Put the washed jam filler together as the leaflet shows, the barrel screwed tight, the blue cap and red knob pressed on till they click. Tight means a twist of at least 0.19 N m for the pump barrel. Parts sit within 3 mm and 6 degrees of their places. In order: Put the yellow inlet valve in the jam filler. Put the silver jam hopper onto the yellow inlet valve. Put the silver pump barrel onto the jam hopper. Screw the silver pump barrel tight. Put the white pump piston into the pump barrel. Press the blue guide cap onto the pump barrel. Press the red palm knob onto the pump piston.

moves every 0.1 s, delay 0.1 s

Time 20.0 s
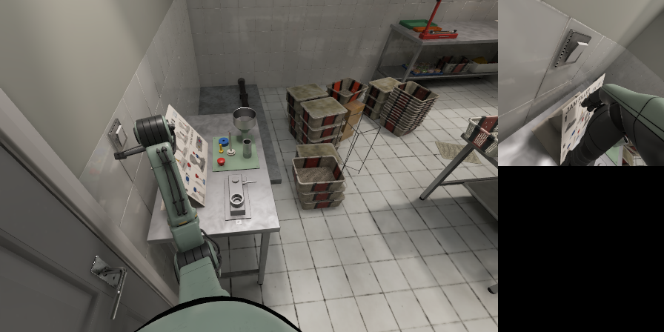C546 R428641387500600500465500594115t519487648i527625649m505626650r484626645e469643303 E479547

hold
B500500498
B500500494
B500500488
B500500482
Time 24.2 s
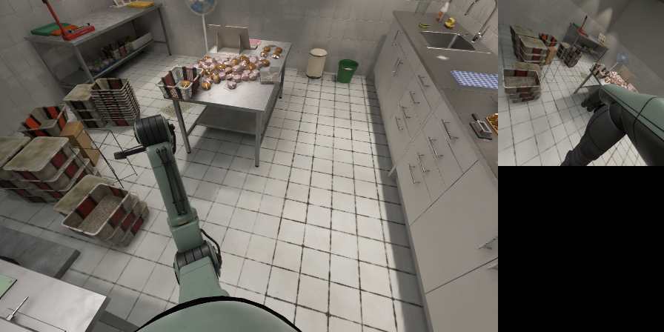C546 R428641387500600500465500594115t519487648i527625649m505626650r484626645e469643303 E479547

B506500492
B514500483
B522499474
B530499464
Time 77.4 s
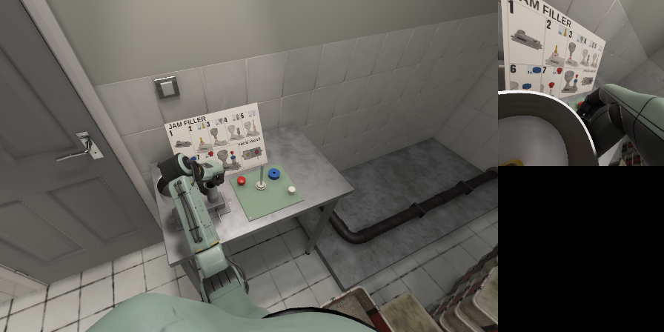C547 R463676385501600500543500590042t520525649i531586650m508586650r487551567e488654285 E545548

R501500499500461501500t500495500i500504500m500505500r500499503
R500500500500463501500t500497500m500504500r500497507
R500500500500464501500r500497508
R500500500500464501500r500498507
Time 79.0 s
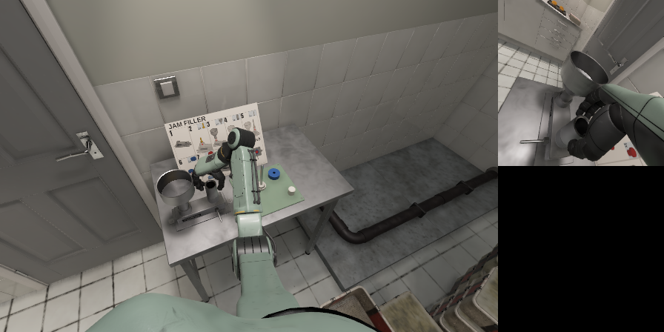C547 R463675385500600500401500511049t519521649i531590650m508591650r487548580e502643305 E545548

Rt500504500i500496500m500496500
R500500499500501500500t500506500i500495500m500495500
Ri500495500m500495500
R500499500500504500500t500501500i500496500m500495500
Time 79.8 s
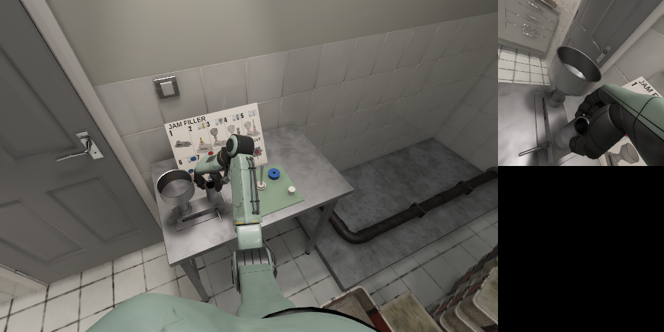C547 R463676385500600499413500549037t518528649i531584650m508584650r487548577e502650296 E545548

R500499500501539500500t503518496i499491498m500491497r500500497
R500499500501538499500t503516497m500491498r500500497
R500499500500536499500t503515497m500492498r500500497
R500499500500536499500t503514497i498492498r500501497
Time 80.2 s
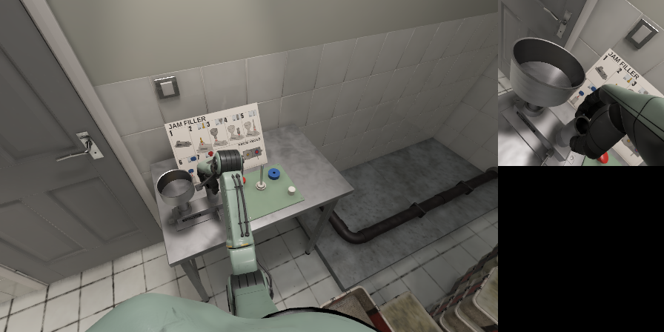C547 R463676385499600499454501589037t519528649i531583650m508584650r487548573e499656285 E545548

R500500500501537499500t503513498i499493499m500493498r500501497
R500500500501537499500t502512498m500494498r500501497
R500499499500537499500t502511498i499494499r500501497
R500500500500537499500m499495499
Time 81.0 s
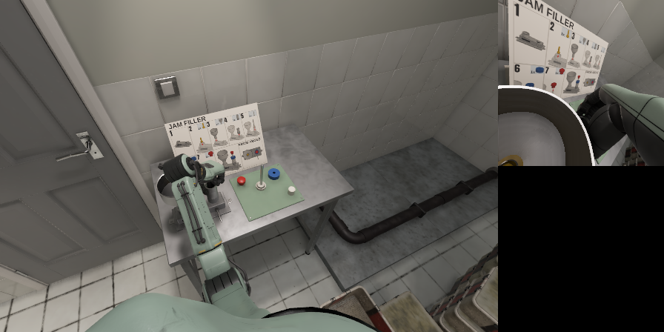C547 R463676385499600500564501576037t520527649i531584650m508584650r487552568e484651288 E545548

R500499500500516499500
hold
hold
Rt502509499
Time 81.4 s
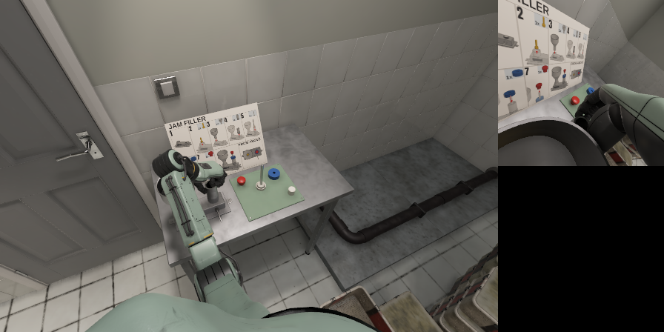C547 R463676385500600500575500567037t519527649i531584650m508584650r487552568e482649291 E545548

R500499500500495500500t500503500i500498500m500499500
R500499499500482500500t499500500i500501500m500501500
R500500499500470500500t500499500
R501500500500464501500i500501500m500501500
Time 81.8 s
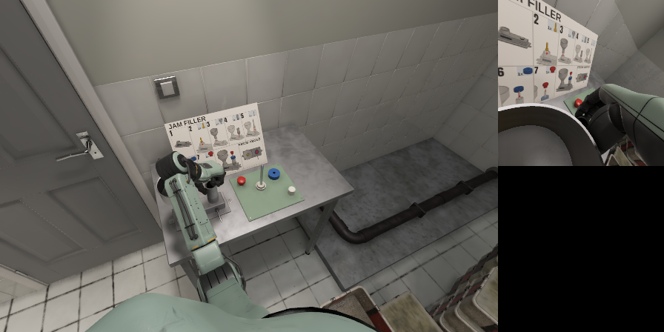C547 R463676385500600500555500583040t519526649i531585650m508585650r487552568e485653287 E545548

R500500500500462501500t500499500i500501500m500501500
R500500500500462500500t500497500i500502500m500503500
R500500500500462501500t500496500i500505500m500505500r500499503
R500500500500463501500r500498506
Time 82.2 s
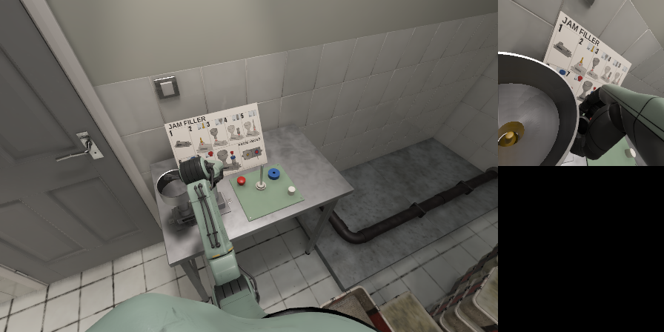C547 R463676385501600499500501600046t519523649i531588650m508588650r487552568e494656283 E545548

R501500500500464501500t500499500i499502500m500502500r500499506
R501500499500464501500r500499506
R500500500500464501500r500499506
R500500501500463501500r500498505
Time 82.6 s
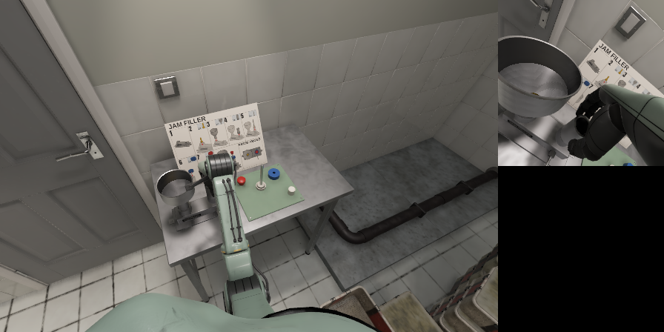C547 R463676385501600500447501585049t519522649i531590650m508591650r487550577e499655286 E545548

R500500500499462501500
R500499500499462501500
R501499500499461501500
R501500500499460501500
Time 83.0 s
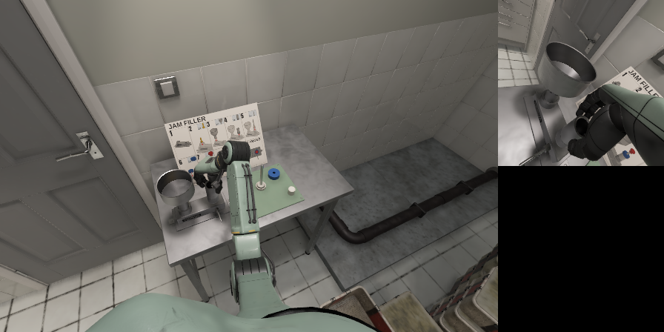C547 R463676385501600500409501540049t519522649i531590650m508591650r487548579e502649298 E545548

R500500500499467501500
R500499500499484501500
hold
hold
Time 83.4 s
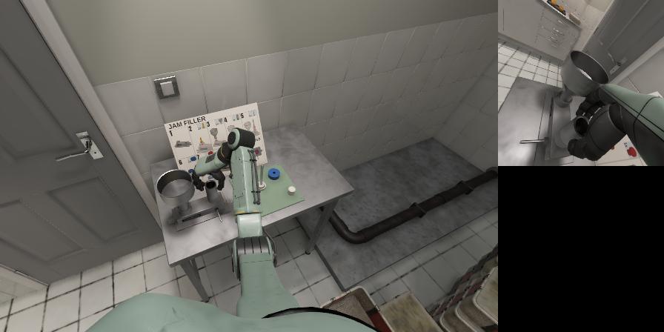C547 R463676385500600500401500511049t519522649i531590650m508591650r487548579e502644305 E545548

R500500499500500500500
R500500500
Rt500504500i500496500m500496500
R500500501t500506500i500494500m500494500
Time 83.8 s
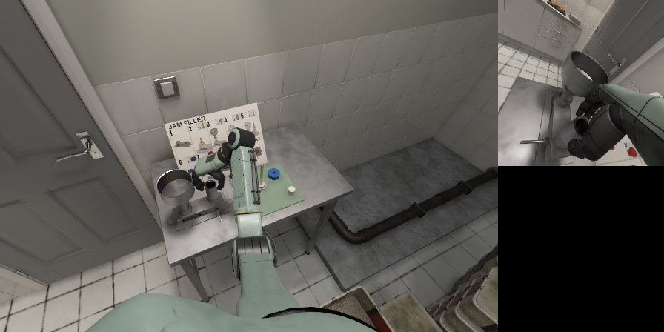C547 R463676385500600500401500511047t519523649i530589650m508590650r487548579e502644305 E545548

Ri500494500m500494500
R500500500500501500500t500502499i500498499m500499499
R500501500500509500500t501510498i500496499m500496498r500500498
R500501500500522500500t501519496i499492498m500492497r500500496
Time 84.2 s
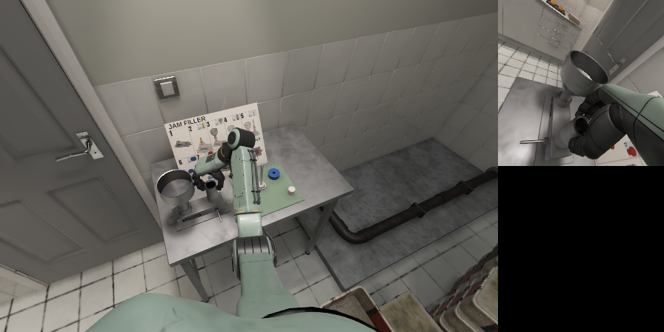C547 R463676385500600500402500517039t519526649i531585650m508585649r487548579e502645304 E545548

R500500500500532500500t502525494i499489498m499490497
R499500499500537500500t503523494r500500496
R499500500501539500500i498488497m500490497r500500497
R499500500501539500500t504520495i498489497r500500497
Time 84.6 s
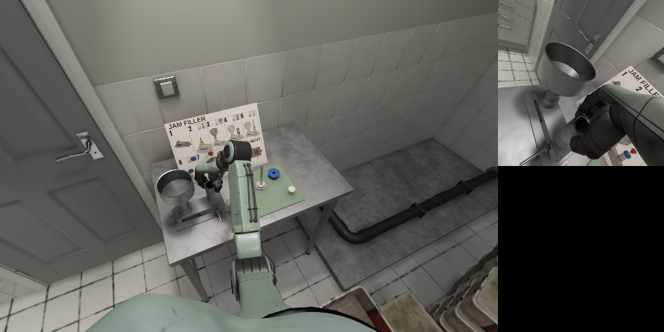C547 R463676385500600499425500566036t518528648i531584650m508584649r487549574e501653292 E545548

R499500500500537499500t504519496i499490498m500492498r500501497
R499500500500536499500t504518496i499491498r500501497
R499500500501537499500t504517496m500493498r500501497
R499500500501537499500t504516497r500501497
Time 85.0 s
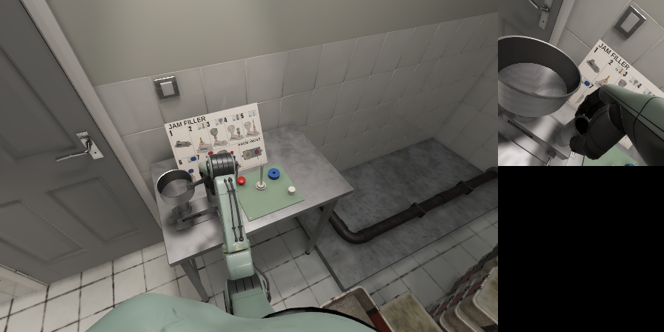C547 R463676385500600499472500596036t519528648i531584650m508583649r487550570e497657283 E545548

R499500500500536500500t503515497i499492498m500494498r500501498
R499500500500537500500i499493499r500502498
R499500500500537499500t504514498m500495499
R499500501500537499500
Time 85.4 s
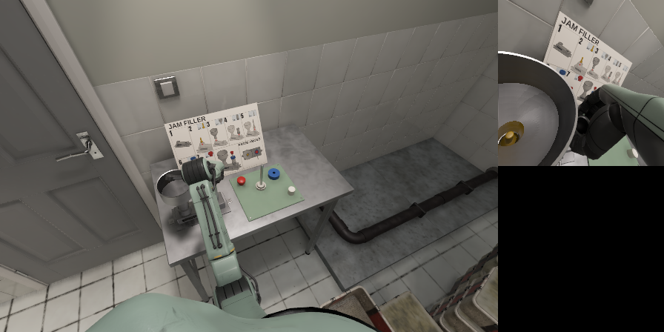C547 R463676385499600500528500596037t519527648i531584650m508584649r487552567e490655283 E545548

R499500501500539499500t504513498
R499500501499540499500t503512498i499494499m500496499
R499500501499528499500t503511498i499495499
R499500501500512499500t503510498m500497499
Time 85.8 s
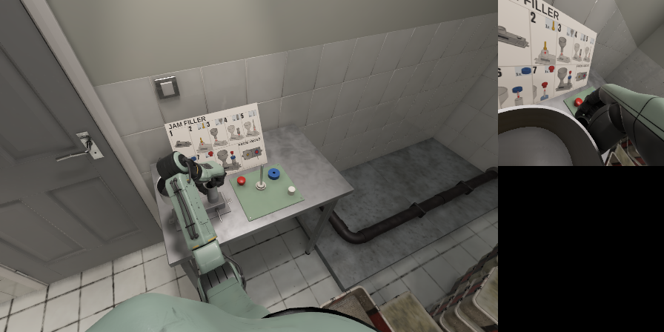C547 R463676385499600500573501569037t518527649i531584650m508584650r487552567e482650290 E545548

Rt504509498
Ri499496499
Rt504508499
R500500501500499500500t501504500i500498500m500499500
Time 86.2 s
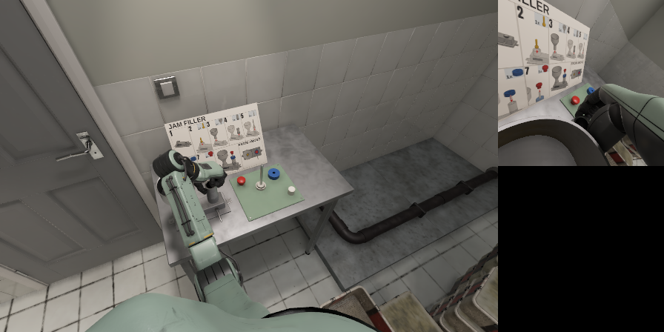C547 R463676385500600500575500567038t519527649i531584650m508584649r487552567e482649291 E545548

R500500501500497500500t499500500i501500500m500501500
R499500500500487500500i500501500
R500500500500473500500t500499500i500501500m500501500
R501500500500465500500i500501500m500501500
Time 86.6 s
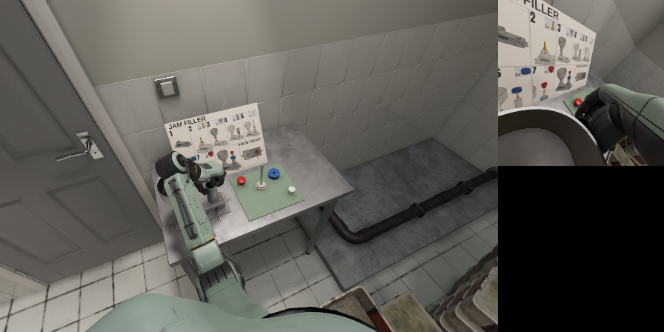C547 R463676385500600500558500581041t519525649i531585650m508586650r487552567e485652287 E545548

R501500500500462500500t500498500i500502500m500502500
R501500500500461501500t500496500i500506500m500504500r500499502
R500500500500462501500t500496500r500498506
R500500500500463501500t501498500i500503500
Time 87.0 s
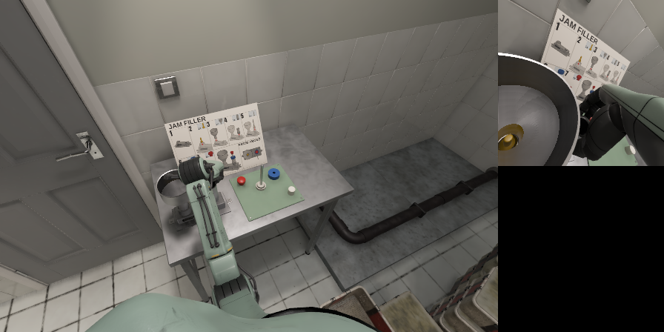C547 R463676385500600499503501600048t519522649i531590650m508589650r487551570e493656283 E545548

R500500500500464501500t501500500m500501500r500499507
R501500500500464501500r500499506
R501500500500464501500t500501500r500499506
R501500500500464501500
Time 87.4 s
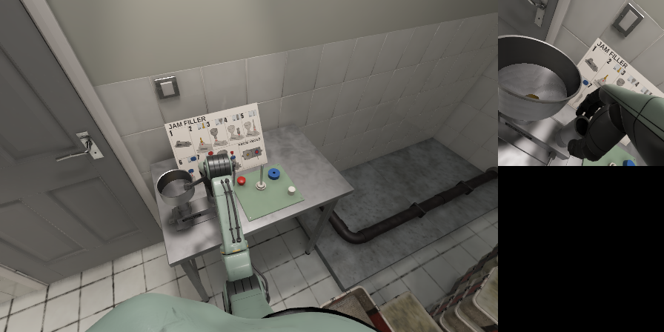C547 R463676385501600500450501587049t519522649i531591650m508590650r487549578e499656286 E545548

R500500500500462501500
R500500500499461501500
R501499500499461501500
R501499500500461501500
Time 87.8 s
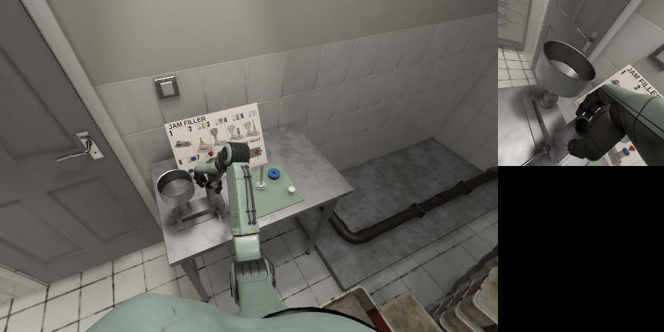C547 R463676385500600500410500544049t519522649i531591650m508590650r487549580e502650297 E545548

R500499500500463501500
R501499500499478500500
hold
hold
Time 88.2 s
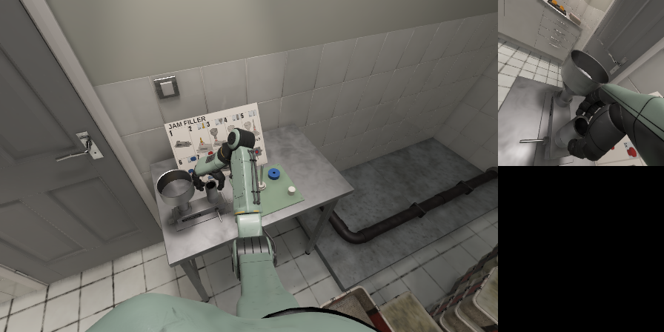C547 R463676385500600500401500511049t519522649i531591650m508590650r487549580e502643305 E545548

hold
hold
Rt500503500i499497500m500498500
R499500500t500506500i499494500m500495500
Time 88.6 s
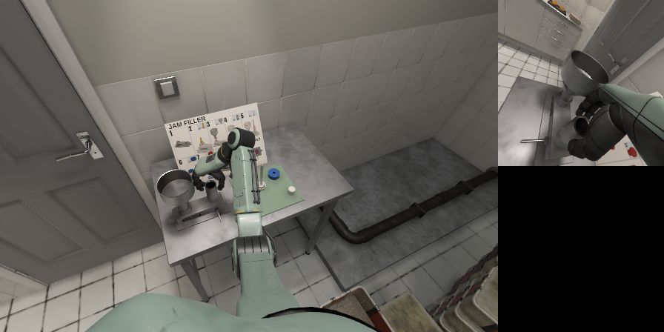C547 R463676385500600500401500511048t519523649i531590650m508590650r487549580e502643305 E545548

R499500500500501501500i500494500
R500500500500504501500t500501500i500495500m500495500
R500500500500516500500t500507498i500498499m500498499r500500499
R500500500500529499500t501515497i499494498m500495498r500500496
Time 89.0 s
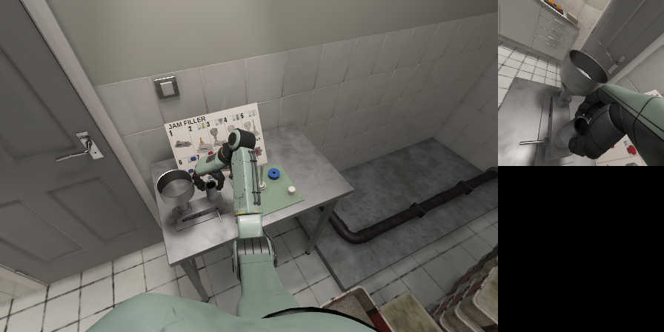C547 R463676385500600500403500522039t519526649i531584650m508584650r487549579e502646302 E545548

R500500499500536500500t503522495i499491498m499493497
R499500499500539500500i499491498r500500496
R499500499500539500500r500500497
R499500500500538500500i499489498m500492498r500500497
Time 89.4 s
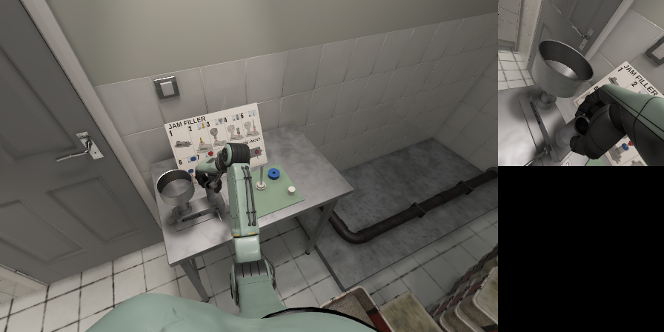C547 R463676385499600499431500572036t518528648i531584650m507584649r487549574e501654290 E545548

R499500500500536499500t504519496i499490498r500501497
R499500500501536499500t504518496m500493498r500501497
R499500500501537499500t503517496i498492498r500501497
R499500500500537499500t503515497m500495499r500501497
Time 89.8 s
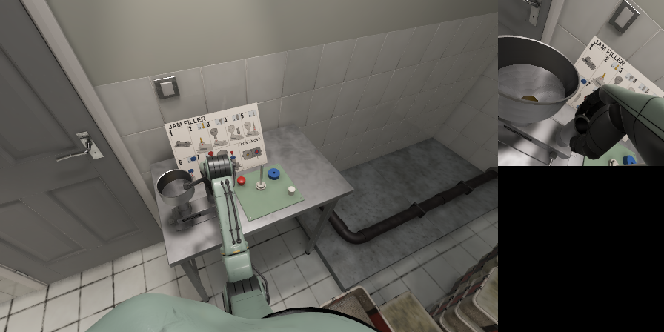C547 R463676385499600500480500598036t518528648i531584650m508583649r487550571e496657283 E545548

R498500500500536499500i499493499r500501497
R498500500500537499500t503514498r500501498
R499500501500538499500r500501499
R499500501499538499500t503513498m500495499
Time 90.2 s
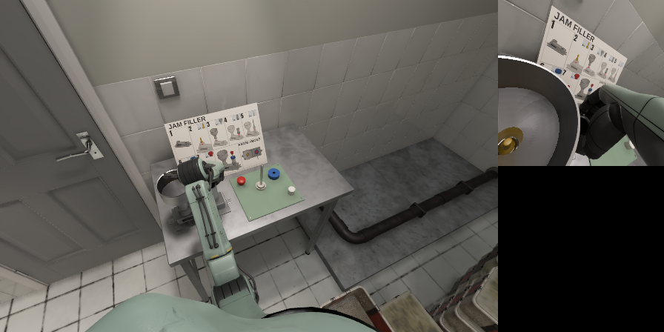C547 R463676385499600500537500593037t518527649i531584650m508583649r487551568e489655284 E545548

R499500501499539499500t503512498i499494499m500496499
R499500501500534499500t503510498i499495499m500497499
R499500500500519499500t504509498i499496499m500498499
Rt504508498
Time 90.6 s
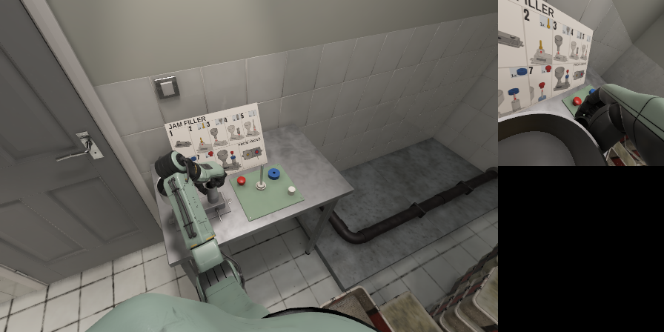C547 R463676385499600501574500567037t518527649i531584650m508584649r487552568e482650290 E545548

hold
Rt503511498i499494499m500496499
R499500501499499500500t502507499i499496499m500497499
R499500501499498500500t500501500i500499500m500499500
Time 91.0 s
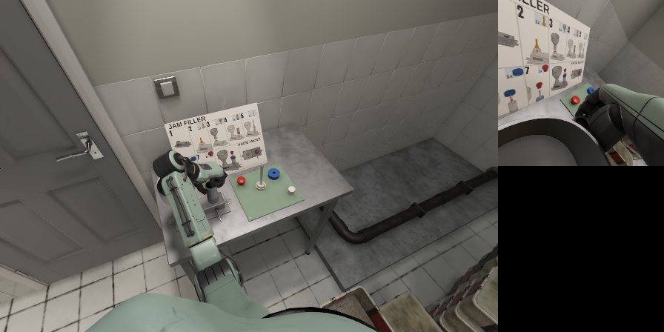C547 R463676385500600500574500567038t519527648i530584650m508584649r487552568e482649291 E545548

R499500501500492500500t500499500i500501500m500501500
R499500500500479500500
R500500500500468500500t500499500i500501500m500502500
R501500500500463501500t500499500i500502500
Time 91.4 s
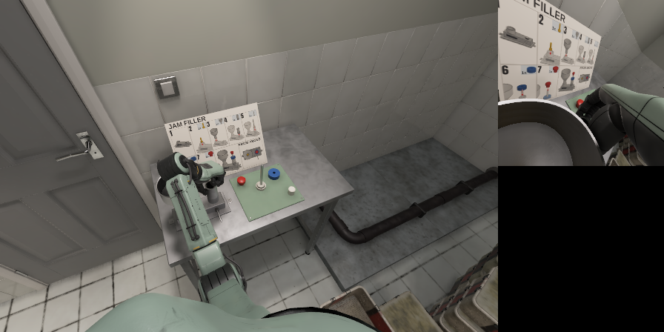C547 R463676385500600499551500586041t519525649i530585650m508586650r487552568e486653286 E545548

R501500499500461501500t500496500i500504500m500504500
R501500499500462501500m500503500
R500500500501463501500t500498500i500503500r500499503
R500500500501463501500m500501500r500499506
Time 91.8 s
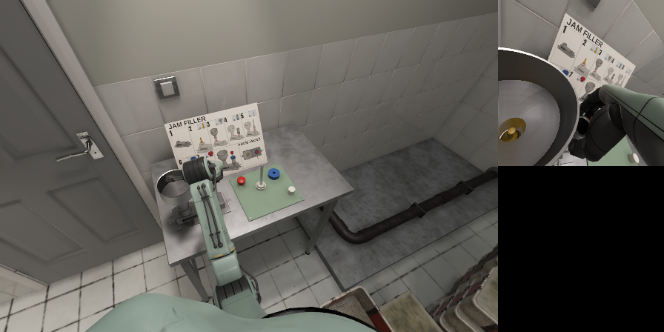C547 R463676385500600500495500600048t519522649i530589650m508589650r487551568e494657282 E545548

R501500500500464501500r500499506
R501500500500464501500r500499507
R501500500500464501500r500499506
R501500500499463501500t501500500r500498505
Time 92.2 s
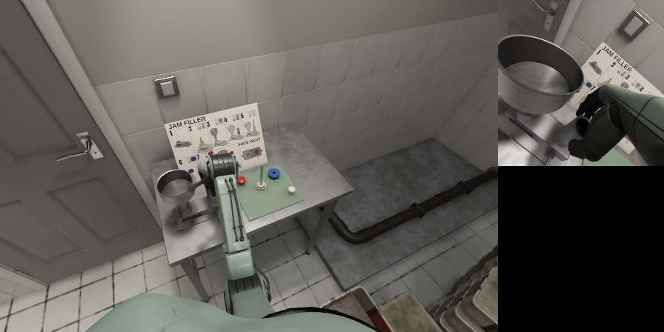C547 R463676385500600500443500582049t519522649i530590650m508590650r487549577e499655287 E545548

R500500500499462501500
R500500501499462501500
R501500501499461501500
R501499500499460501500
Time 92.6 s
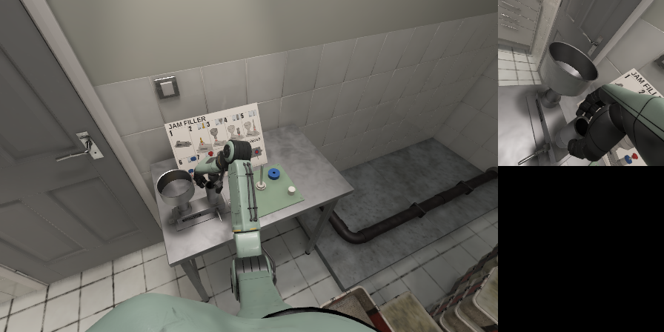C547 R463676385500600500407500536049t520522649i530590650m508590650r487548580e502648299 E545548

R500499500500471501500
hold
R500500499499498500500
hold
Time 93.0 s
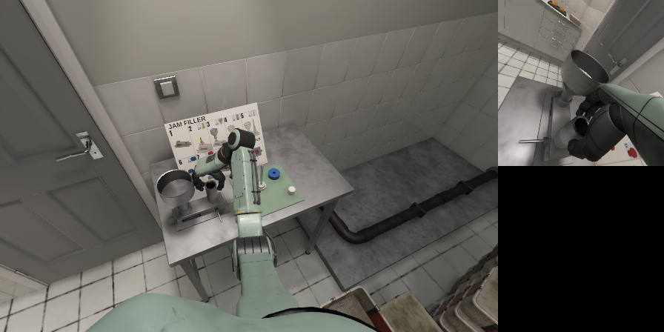C547 R463676385499600500401499510049t520522649i530590650m508590650r487548580e502643305 E545548

Ri500499500
R501500499t500504500i500495500m500496500
R501499499500501499500t500505500i500494500
R501499499i500494500m500496500
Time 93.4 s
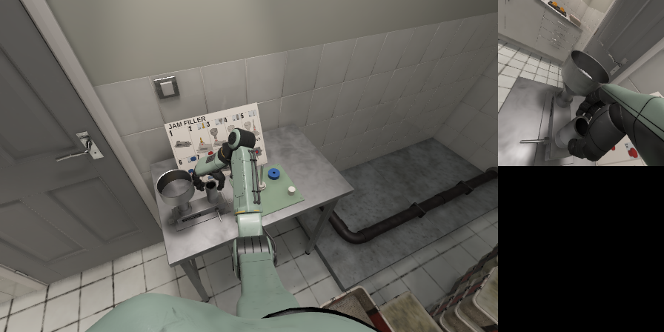C547 R463676385500600500401500511042t520525649i530586650m508587650r487548580e502644305 E545548

R500500499500502500500t500504500m500496500
R500500500500512500500t500507499i500496499m500497499r500500499
R501500500500526500500t502518496i499491498m500493498r500500497
R500500499500535500500t503526493i498487496m500489496r500500496
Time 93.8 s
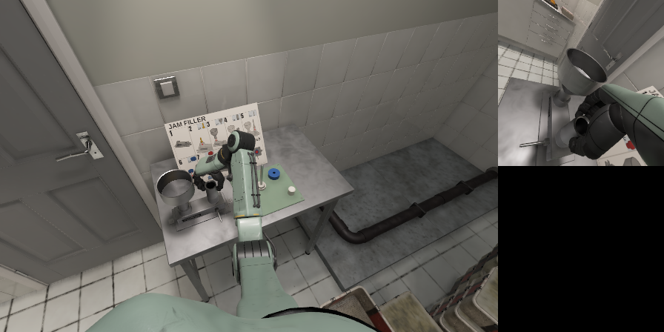C547 R463676385500600499405500531038t519527648i531584650m508585649r487548578e503647300 E545548

R500500499500538500500t503522494i498488497m500491497r500500496
R500500500500539499500t503521495i499488497m500490497r500500496
R500499500500538499500t502520495r500500497
R500499500501537499500t502519496r500501497
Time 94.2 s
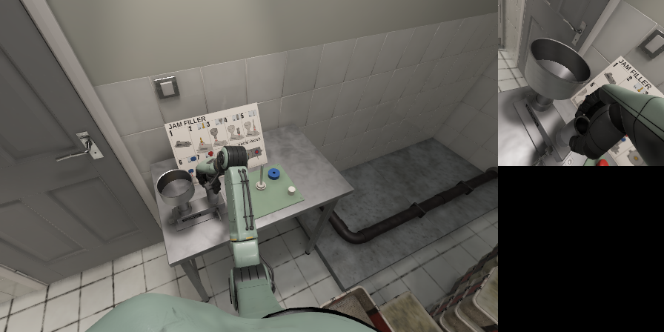C547 R463676385500600499439501579036t519528648i531584650m508584649r487548573e500655288 E545548

R500500499501536499500t502517496i498489498m500491498r500501497
R500500499500536499500i498490498m500492498r500501497
R500500500500536499500t502515497i498491498m500493498r500501497
R500500500500536499500t502514497
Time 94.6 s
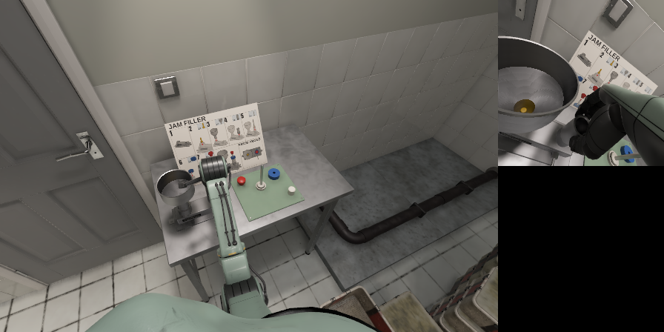C547 R463676385499600499490501600037t520528648i531584650m508584649r487549570e495657282 E545548

R500500500500537499500t502513497r500501498
R500500500500538499500i499492498m499494498r500502499
R500500499500538499500t501513498
R500500499499539499500t501514497
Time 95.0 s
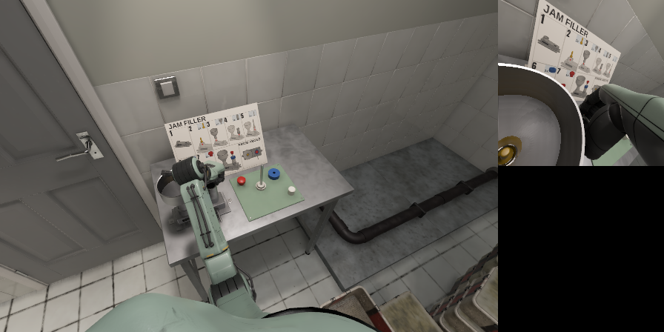C547 R463676385499600500547500588037t521527648i531584650m508584649r487552568e488654285 E545548

R500499500499537499500t501515497i499491498
R500499500500523499500m500494498
hold
Rt501515497
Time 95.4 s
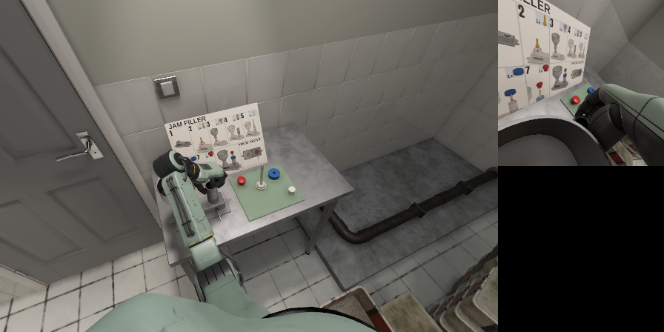C547 R463676385500600500575500566037t520527648i531584650m508584649r487552568e482649290 E545548

hold
Rt500511498i499493499m500495499
R501499500500499500500t500504500i500498500m500498500
R501499499500495500500t500499500i500501500m500501500
R500500499500483500500
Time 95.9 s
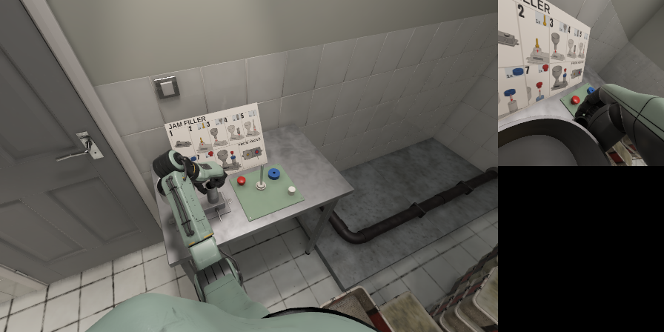C547 R463676385500600500574500568038t520526649i531584650m508584650r487552568e482650290 E545548

R500500500500470500500i500501500m500501500
R501500500500464500500t500499500i500501500m500501500
R500500499500462501500t500497500i500503500m500503500
R500500500500461501500t500496500i500504500m500504500
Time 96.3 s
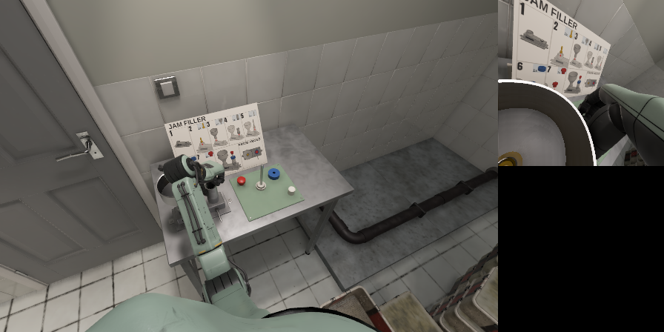C547 R463676385501600499536500593041t521525649i532586650m508586650r487552568e490655284 E545548

R500500500500462501500t500497500i500503500
R500500500500463501500t499499500i500502500r500498504
R501500500500464501500r500499506
R501500500500464502500i499501500m500501500r500499506
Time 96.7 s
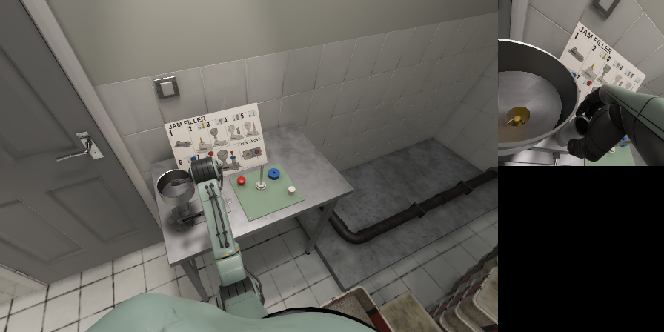C547 R463676385501600499479501598048t520522649i532590650m508589650r487550570e497657283 E545548

R500500500500464502500r500499506
R500500500500463501500r500498505
R500500500499462501500r500499504
R500499501499461501500r500499503
